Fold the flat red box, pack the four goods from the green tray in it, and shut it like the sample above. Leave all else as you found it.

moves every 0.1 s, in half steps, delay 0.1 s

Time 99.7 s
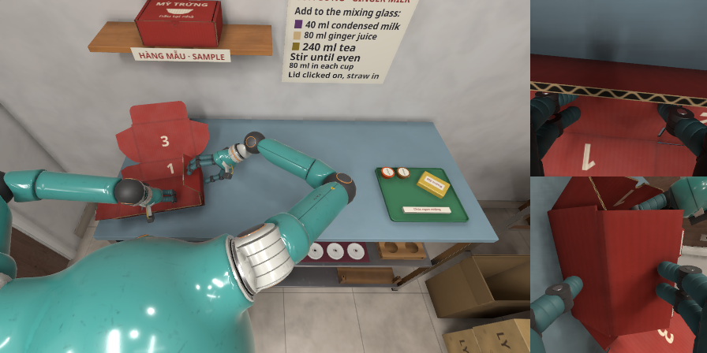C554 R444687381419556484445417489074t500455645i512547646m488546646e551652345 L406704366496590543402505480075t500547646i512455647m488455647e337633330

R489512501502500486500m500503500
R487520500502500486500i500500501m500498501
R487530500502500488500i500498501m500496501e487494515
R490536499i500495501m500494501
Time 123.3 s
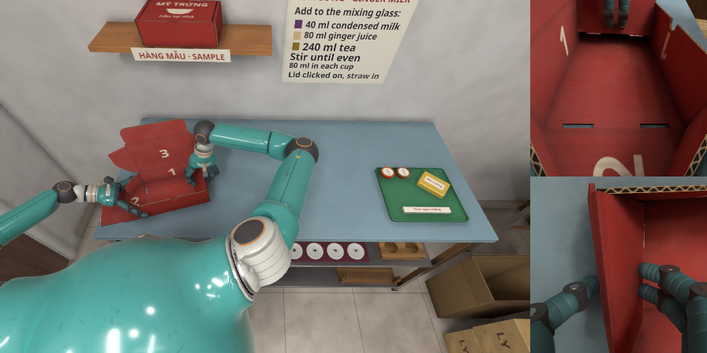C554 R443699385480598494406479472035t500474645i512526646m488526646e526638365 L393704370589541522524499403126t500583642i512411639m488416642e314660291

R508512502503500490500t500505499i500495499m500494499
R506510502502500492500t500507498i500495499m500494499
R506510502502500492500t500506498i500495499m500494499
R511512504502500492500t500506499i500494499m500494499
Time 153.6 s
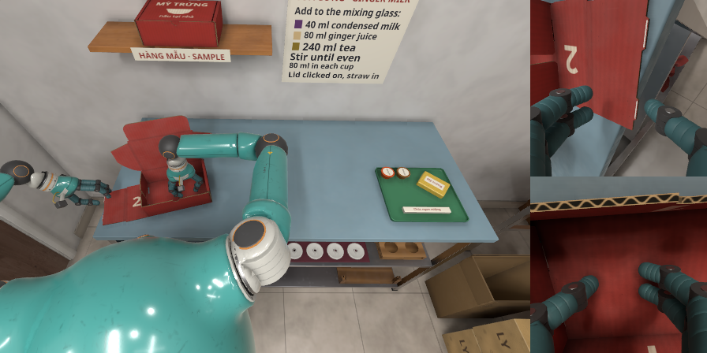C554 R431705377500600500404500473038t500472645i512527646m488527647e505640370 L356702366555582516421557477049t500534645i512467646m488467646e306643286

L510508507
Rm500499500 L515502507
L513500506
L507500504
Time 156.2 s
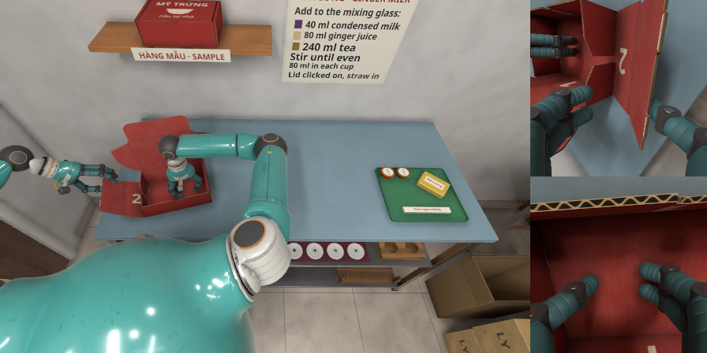C554 R431705377501600500404501473038t500472646i512527646m488527647e504640370 L366684369563575518428566479049t500534646i512467646m488467646e306640289

L463532484
L472534476
Rt500500501 L479534466e488494465
L487530462t500501500e488490465
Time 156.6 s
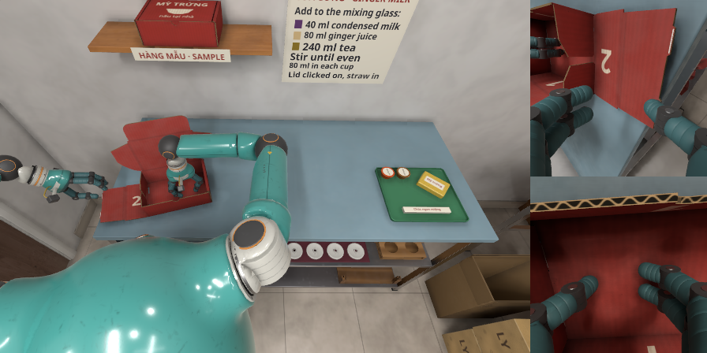C554 R431705377500600500404500473038t500471645i512527646m488527646e504640370 L358690365564575518428567479048t500533645i512467646m488467646e304641282

L493520475e493494477
Rm500499501
hold
Ri500510503
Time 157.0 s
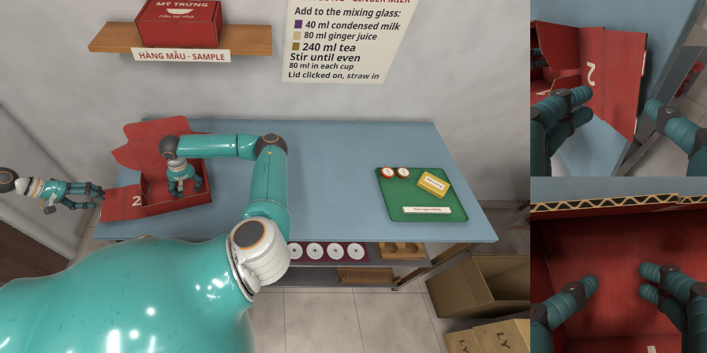C554 R431705377500600500404500473038t500472645i512527646m488527646e504640370 L357694359564575519428566479049t500534645i512467646m488467646e303639277

R502524501t500501501 L501504503
L507516504
L516528509
L524526512499500496500
Rm500499500 L532514512501500492500
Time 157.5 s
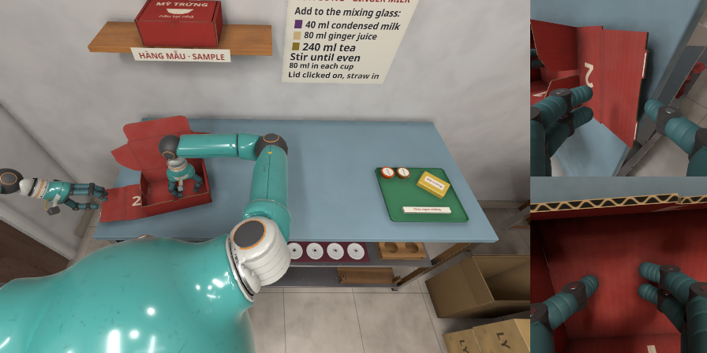C554 R431705377500600500404500473038t500472646i512527647m488527647e505640370 L359697360564575518428566479049t500534645i512467646m488467646e304642279

Rm500499500 L534504511503500490500
Rm500500499 L534492511503500490500
Rm500500499 L526470511503500490500
Ri500509502 L518450508503500490500
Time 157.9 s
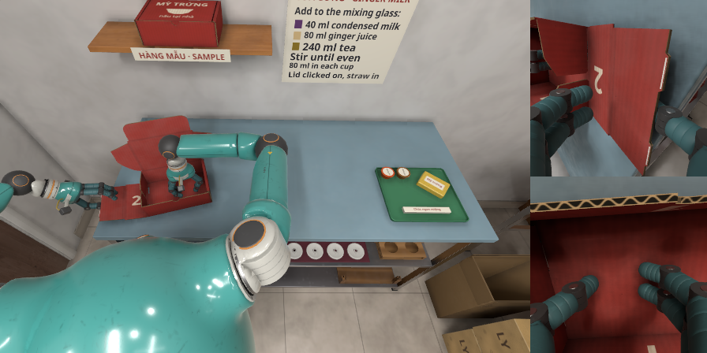C554 R431705377500600500404500473038t500472646i512527647m488527647e505640370 L366698362569570519433571480049t500534645i512467646m488467646e305646281

Rm500501500 L518442508503500490500
L524442510502500488500t500499500e498482506
L528446511502500488500
L532450510502500488500
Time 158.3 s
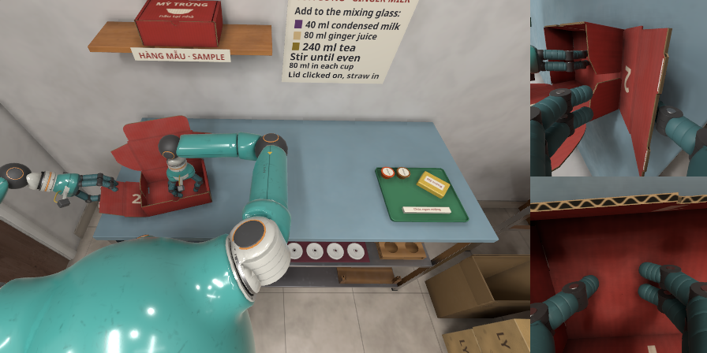C554 R431705377500600500404500473038t500472646i512527647m488527646e504640370 L371686364574564521439577482050t500535646i512467646m488467646e305643281

L538454512502500488500
L543456516504500489500t500498500
L549462518504500489500t500497500
L542474514502500492500
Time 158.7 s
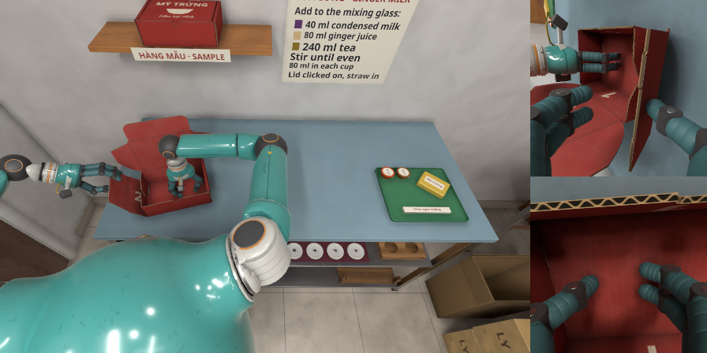C554 R431705377500600500404500473038t500472646i512527647m488527646e504640370 L380675366579557523445582484050t500535646i512467646m488467646e305643285

Rt500499500 L497498501501500498500
L447522489499500504500
Ri500508502 L422532481498500506500e484486459
L420532480498500506500e486484460
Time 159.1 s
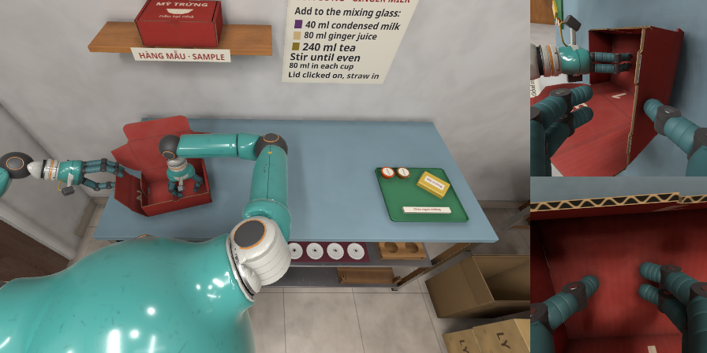C554 R431705377500600500404500473038t500472645i512527647m488527646e504640370 L379674366580556523447583485048t500533646i512467646m488467646e305643284

L422534481498500506500e489490463
L426540482498500506500t500501500e493496470
Rt500500501 L433554485496500505500e497504478
L445558488498500506500
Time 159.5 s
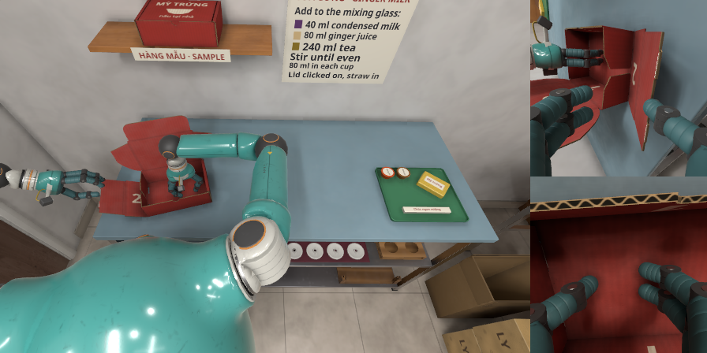C554 R431705377500600500404500473038t500471645i512527646m488527646e504640370 L362681361577559522443581484048t500533646i512467646m488467646e303641276

R502524501t500501501 L470540495498500506500
L492516499
L499504502
hold
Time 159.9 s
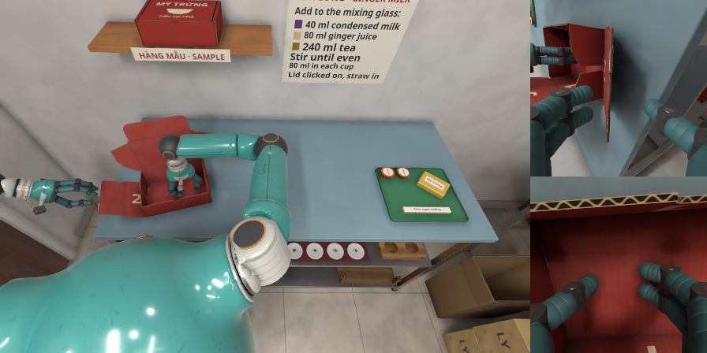C554 R431705377500600500404500473038t500472645i512527646m488527646e504640370 L355689359576562522441579483049t500534646i512467646m488467646e303642274

L499504502
L497518503499500502500
L497534503499500504500
Rt500500501 L496542505498500506500
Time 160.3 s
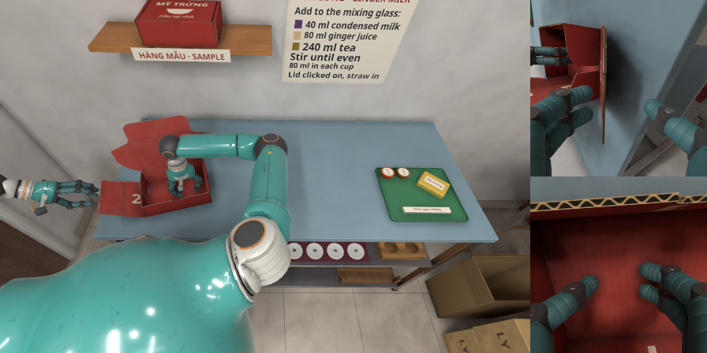C554 R431705377500600500404500473038t500472645i512528646m488527646e504640370 L355692359575563522440578483049t500534646i512467646m488467646e303643274

L498542506498500506500
L514530509499500504500
L528516511
Ri500507503 L536490512501500498500
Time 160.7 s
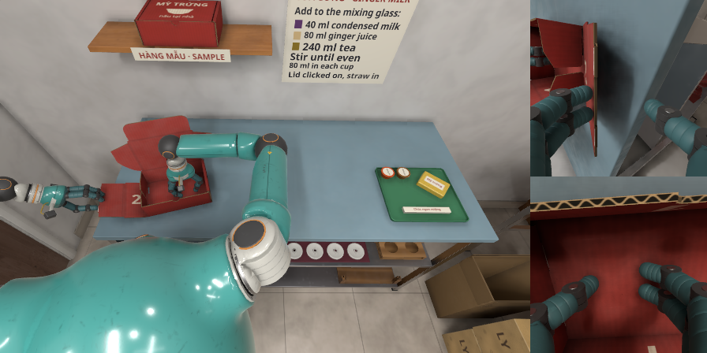C554 R431705377500600500404500473038t500472645i512527646m488527646e504640370 L356699360573565521437576482049t500534646i512467646m488467646e304647275

L538466512501500492500
L541460515502500486500
R502526501 L546464515504500480500e504508508
L548470515507500479500
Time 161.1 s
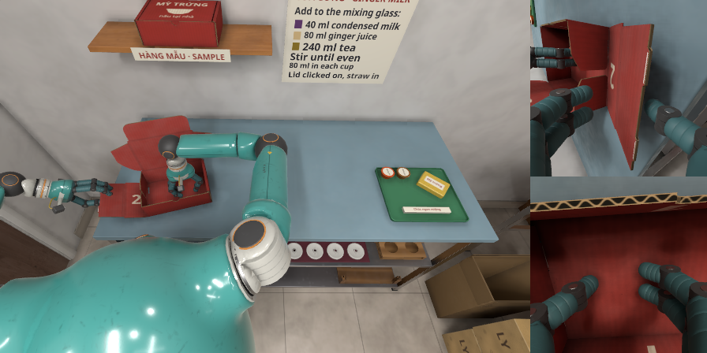C554 R431705377500600500404500473038t500472646i512527647m488527646e504640370 L366692363577559522443581483049t500534646i512467646m488467646e305648278

Ri500508502 L549474516507500479500
L553478517504500480500
L555482520504500482500
L557486518504500487500
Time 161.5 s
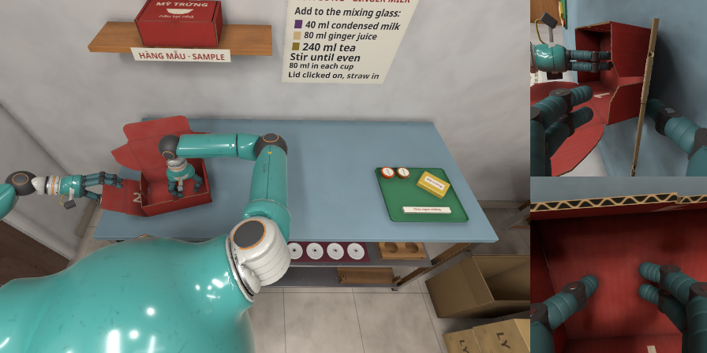C554 R431705377500600500404500473038t500472646i512527647m488527646e504640370 L377686366585546524456589487049t500534646i512467646m488467646e307653280

R502524501 L557492518
L553500517499500504500e509494532
L546508515495500515500e504478539
L534510511492500525500e504466541
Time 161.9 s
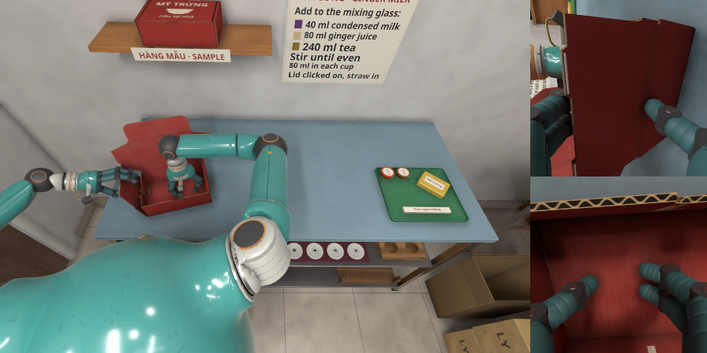C554 R431705377500600500404500473038t500472646i512527647m488527646e504640370 L389685370586545525457589488050t500534646i512467646m488467646e310656286

L525508508490500530500
L518504508490500532500t500499500
L517506507490500532500
R502526501 L512506508491500535500
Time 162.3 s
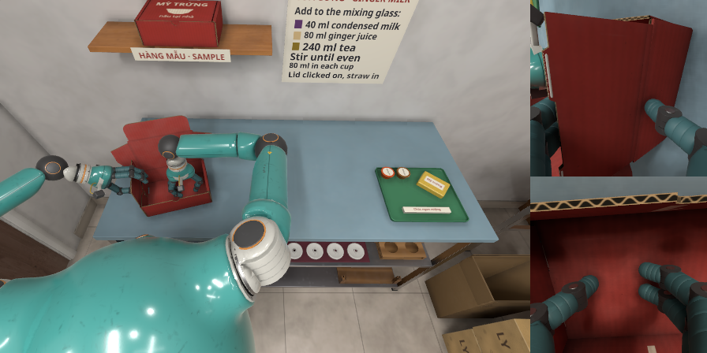C554 R431705377500600500404500473038t500472646i512527647m488527646e504640370 L394686371573565521438576482049t500534646i512467646m488467646e311647296

L512506508491500535500
L511508510491500533500
L509510511491500533500
L510516509489500534500
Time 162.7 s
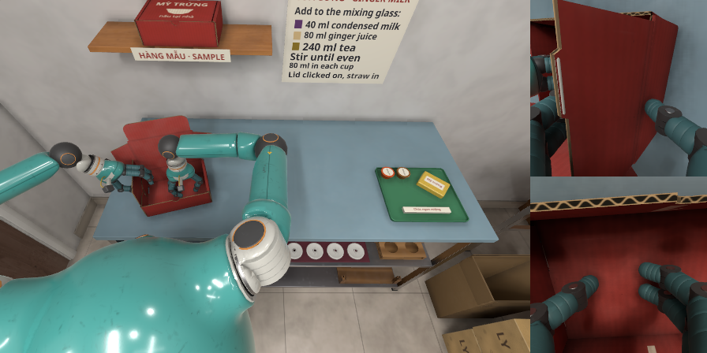C554 R431705377500600500404500473038t500472646i512527647m488527646e504640370 L396688372554583515420556477049t500534646i512467646m488467646e315639306

L508522507490500532500
L505516504494500519500
hold
hold
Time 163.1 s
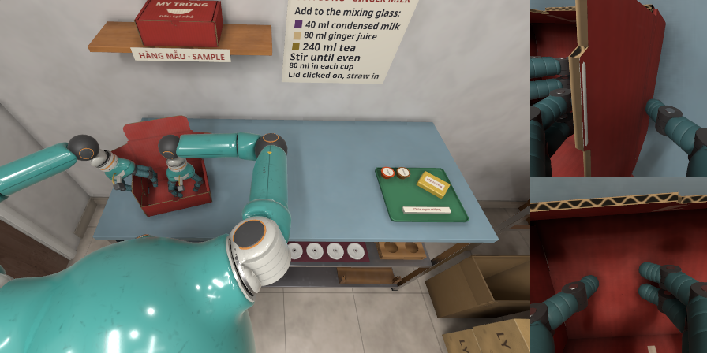C554 R431705377500600500404500473038t500472646i512527647m488527646e504640370 L397691373537592511412539474050t500534646i512467646m488467646e321636316

hold
Ri500507502 L501510503499500502500
L501518503498500506500t500494499i500504500m500504500
L501520504498500506500t500486497i500510498m500510498
L501518504498500506500t500479495i500515497m500515497
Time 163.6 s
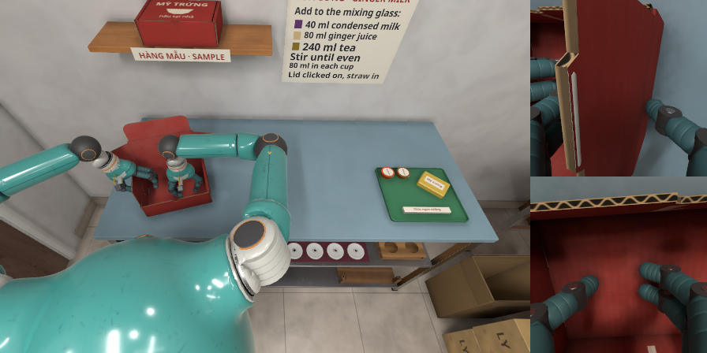C554 R431705377500600500404500473038t500472646i512527647m488527646e504640370 L397693373535593510411537474049t500534646i512468646m488468646e322636316

L503512503t500483495i500511497m500512497
L507506504500502500500t500504502i500494502m500494502
Rt500501500 Lt500507502
Lt500508503
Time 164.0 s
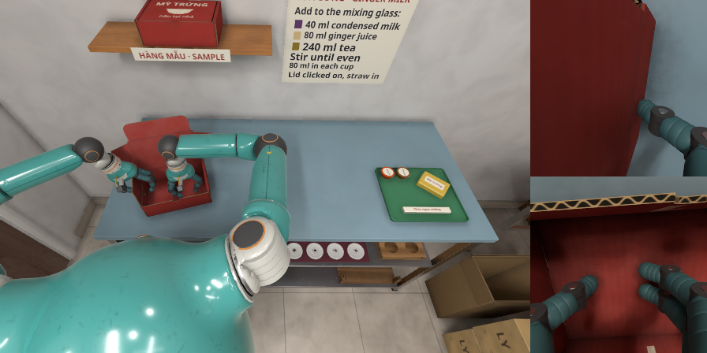C554 R431705377501600500404501473038t500471646i512527646m488527646e504640370 L396695373532594509409533473029t500526644i512479644m488480644e323637317

L503500503501500496500t500506501i500494500m500494500
L490480497503500484500t500504501i500496500m500496500e474492475
L478464491507500473500t500503500
L466460489509500467500t500500499
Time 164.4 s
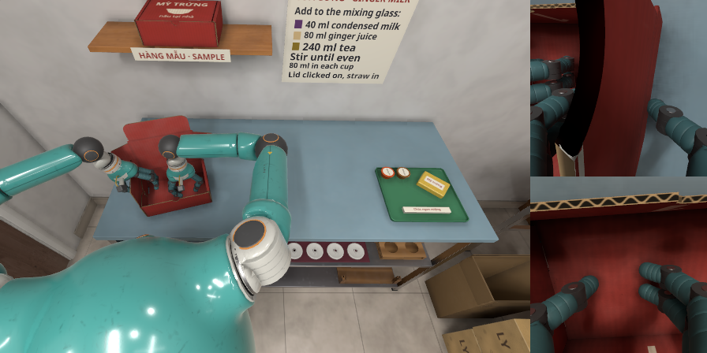C554 R431705377500600500404500473038t500472645i512527646m488527646e504640370 L396693372537592510411538474051t500537646i512469646m488469647e321636315

Rm500500501 L459468489509500465500t500498499
L455474490509500465500t500497499
L451478488509500467500t500497500
Ri500507503 L445482488507500473500t500497500
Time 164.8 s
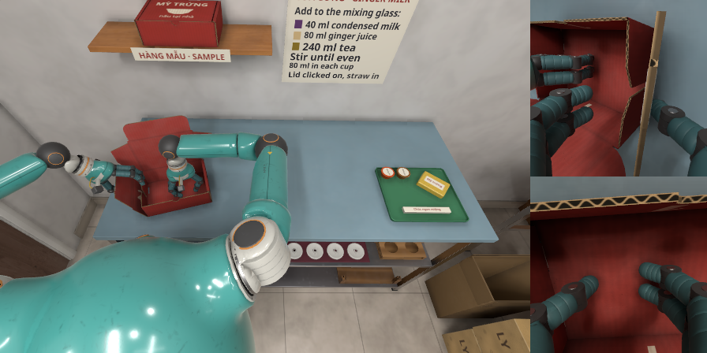C554 R431705377500600500404500473038t500472645i512527646m488527646e504640370 L389685369559579517424561478053t500537646i512467647m488467647e311637300

L440486489505500477500t500497500
Rt500501501 L440492489504500482500
L439496487502500486500e484494453
L440500485502500486500e486492458
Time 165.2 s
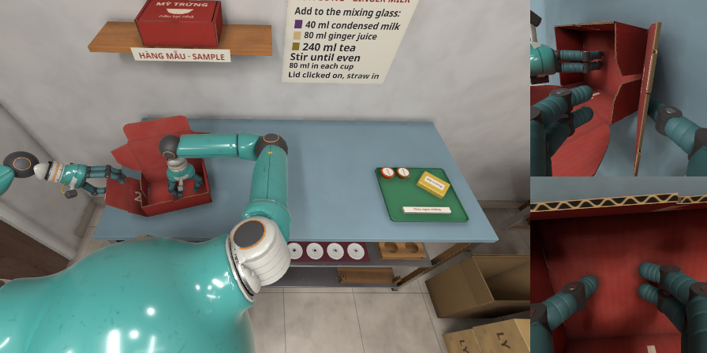C554 R431705377500600500404500473038t500471645i512527647m488527647e505640370 L376681366572567521436574481050t500534646i512467647m488467647e305638286

L441504487504500489500
Ri500507502 L441512487504500489500
L443518488501500490500
L457534490501500492500
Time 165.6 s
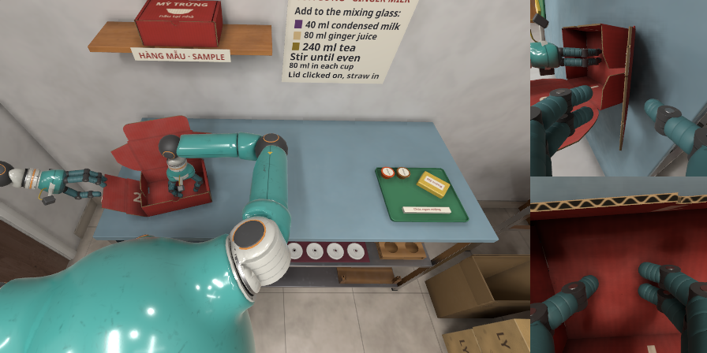C554 R431705377500600500404500473038t500472646i512527647m488527647e505640370 L363681362577559523443581484049t500534646i512467647m488467647e303637277

Rm500501500 L474544496502500492500
L487534500
hold
hold
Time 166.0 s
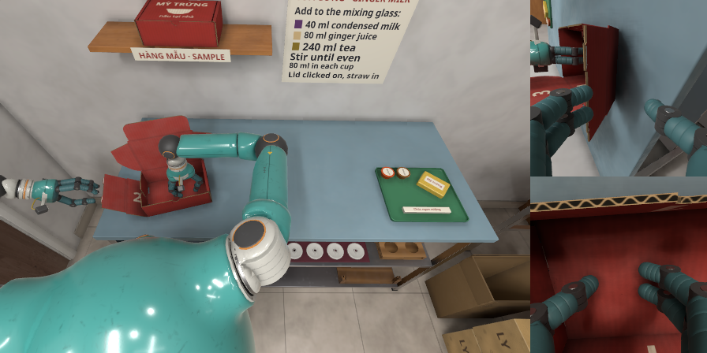C554 R431705377500600500404500473038t500472646i512527647m488527647e504640370 L357688360581555523448584485049t500534646i512467647m488467647e303642274

L501502503
hold
hold
L497516501499500496500
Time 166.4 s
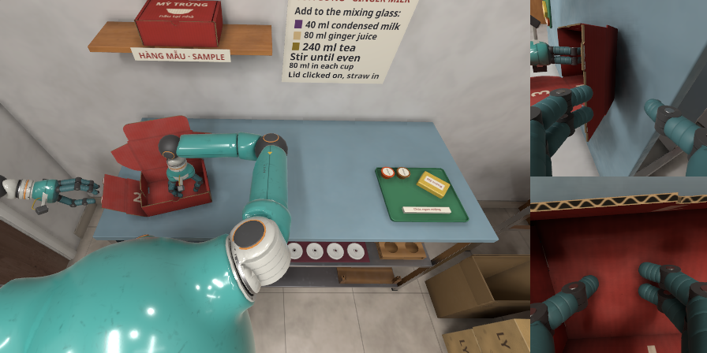C554 R431705377500600500404500473038t500472646i512527647m488527647e504640370 L357688360580555523447584485049t500534646i512467647m488467647e303642274

L497532501501500492500
L499538502502500492500
L503534505502500492500e506522500
R502524501 L515524507501500492500
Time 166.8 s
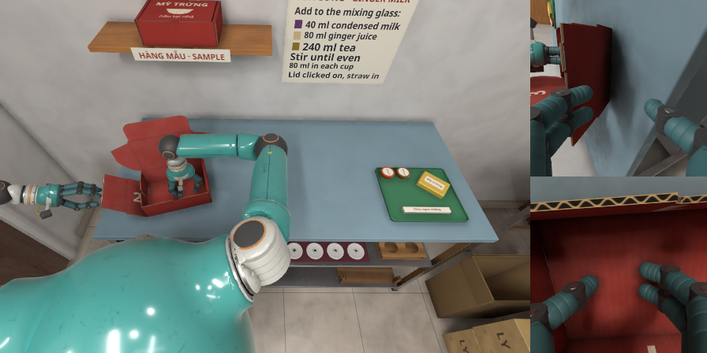C554 R431705377500600500404500473038t500472646i512527647m488527647e504640370 L357694360583550524452586486049t500534646i512467647m488467647e304647274

L524514510500500494500
Rm500501500 L530506512
L532496512
L536480512501500498500
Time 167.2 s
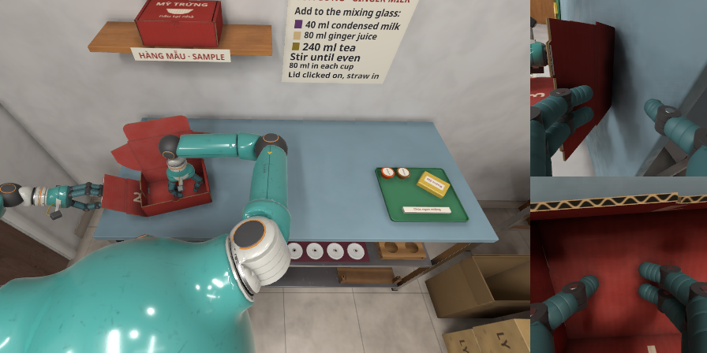C554 R431705377500600500404500473038t500472646i512527647m488527647e504640370 L363696362585547524455588486049t500534646i512467647m488467647e305651276

Ri500507501 L540466513
L544464514501500496500
Rm500499500 L546470515
Rm500499500 L549476516501500496500e504498520
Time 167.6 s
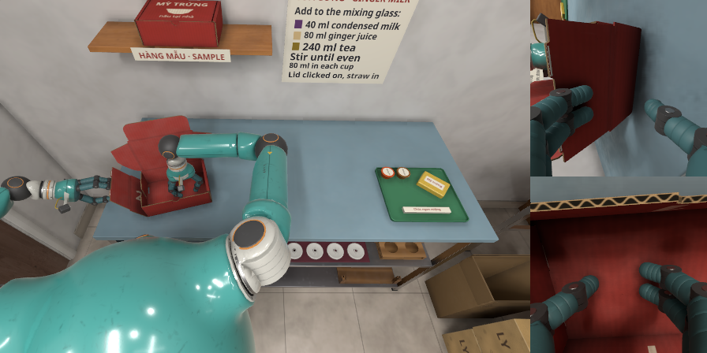C554 R431705377500600500404500473038t500472645i512528646m488528646e504640370 L372689365586545524457589487049t500534646i512467647m488467647e306650279

L553482519502500494500e507500523
L555488518500500494500
Ri500506502 L553492517499500496500
L544500514499500502500
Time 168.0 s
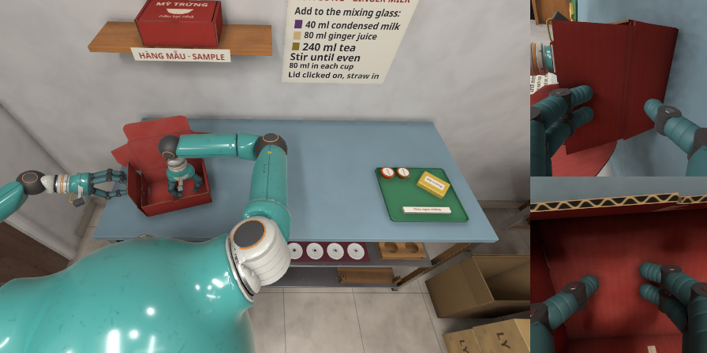C554 R431705377500600500404501473038t500472646i512528646m488528646e504640370 L384685368587542525460591488049t500534646i512467647m488468647e307651284

R502526501 L532504512499500508500
L527506509496500511500m500499500
L525506508496500511500
L515504507
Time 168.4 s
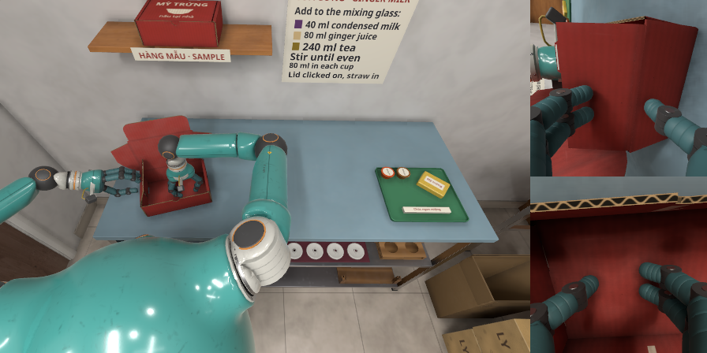C554 R431705377500600500404501473038t500472646i512527646m488527646e504640370 L391685370585547524454588487049t500534646i512468647m488468646e309650289

Lm500498500
Rt500500501m500498501
hold
L501504503499500504500m500498500
Ri500506502 L507504504495500515500
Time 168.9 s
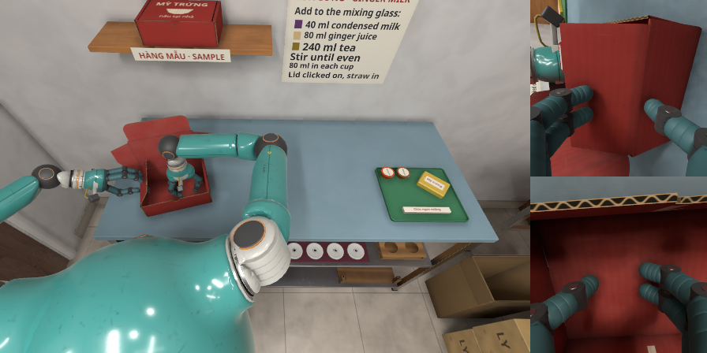C554 R431705377500600500404500473038t500472646i512527646m488527647e504640370 L392685370584549524453587487049t500534646i512468647m488467646e310649291

L513504506491500527500
Rm500499500 L517504507490500530500m500500501
Ri500506502 L517506507490500532500m500501500
L515506507491500535500e516452549
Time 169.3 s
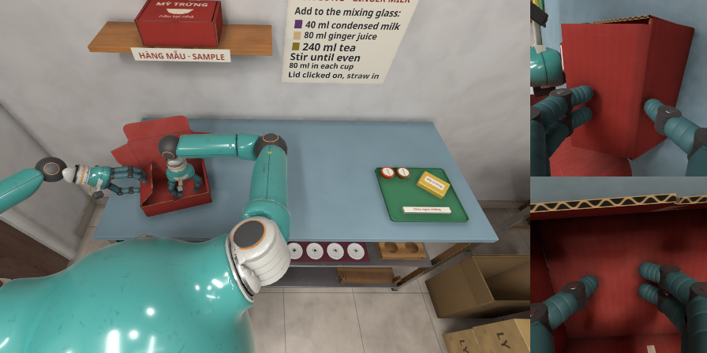C554 R431705377500600500404500473038t500471646i512527647m488527647e504640370 L394686371575563521440578482050t500534646i512468646m488466646e310642297

L512508508491500535500i500499500m500501500e521456551
Rt500501500 L511508510489502534500
L511510512489500534500
R502524501 L511518510491500535500
